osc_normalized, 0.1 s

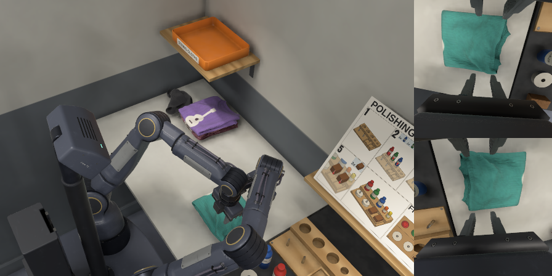R 530 -94 122, 0 19 -98, 0 98 19, 34. L 402 -88 122, 0 16 -99, 0 -99 -16, 34. Base. Camera -162 -773 1404, 40 57 -72, 83 -55 3

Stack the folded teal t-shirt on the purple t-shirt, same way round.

[0.002, 0.051, 0.004, -0.039, 0.008, -0.001, 0.38, 0.005, 0.051, 0.011, -0.037, 0.000, -0.001, 0.39, 0.000, 0.000, 0.000]
